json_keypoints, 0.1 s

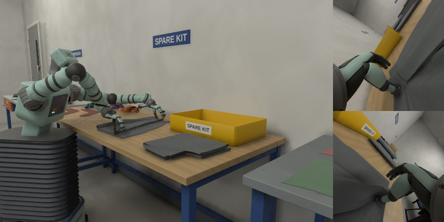R 574 -159 31, 30 -25 -92, 71 -59 39, 57, tips 13 3 104, 18 72 106, 3 73 105. L 766 223 31, 37 -16 -91, -65 66 -38, 56, tips 12 -4 103, 18 -72 105, 3 -73 106. Base. Camera 928 -1445 349, -7 98 -16, 100 7 0
{"right": {"points": [538.2, -129.8, 141.2, 546.8, -136.5, 15.6, 601.2, -182.3, 45.4], "thumb": [12.9, 2.8, 104.3], "index": [17.7, 72.5, 105.5], "middle": [3.4, 72.7, 105.4]}, "left": {"points": [721.0, 242.8, 141.1, 741.0, 248.1, 16.9, 790.3, 198.3, 46.0], "thumb": [11.7, -4.1, 103.5], "index": [17.8, -72.3, 105.2], "middle": [3.4, -72.8, 105.5]}, "base": [0.0, 0.0, 0.000]}

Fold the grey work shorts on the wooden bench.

{"right": {"points": [547.9, -137.1, 138.2, 560.4, -148.1, 14.0, 610.5, -190.5, 43.7], "thumb": [12.0, 7.5, 104.1], "index": [17.7, 73.2, 105.7], "middle": [3.4, 73.4, 105.1]}, "left": {"points": [730.4, 235.4, 136.7, 753.9, 237.6, 13.5, 800.3, 189.7, 43.1], "thumb": [13.8, -7.4, 104.4], "index": [17.9, -72.8, 105.4], "middle": [3.5, -73.2, 105.3]}, "base": [0.1, -0.1, 0.000]}
